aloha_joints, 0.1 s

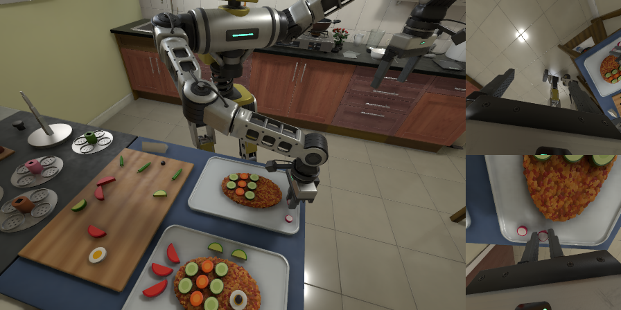R joints 74 4 -90 52 -101 80 -18, 536 -23 839, -1 0 -100, -92 39 0, 19. L joints -32 132 35 94 125 -83 26, 439 322 1122, 0 0 -100, 0 -100 0, 110. Torso joints 432. Base. Camera 776 -356 1357, -65 34 -68, 42 90 5
[-0.558, 2.309, 0.610, 1.648, 2.173, -1.452, 0.462, 1.00, 1.298, 0.071, -1.578, 0.909, -1.769, 1.388, -0.310, 0.18, 0.432, 0.000, 0.000, 0.000]

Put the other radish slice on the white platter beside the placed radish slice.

[-0.558, 2.309, 0.611, 1.648, 2.174, -1.452, 0.462, 1.00, 1.278, 0.063, -1.586, 0.888, -1.779, 1.362, -0.319, 0.16, 0.432, 0.000, 0.000, 0.000]
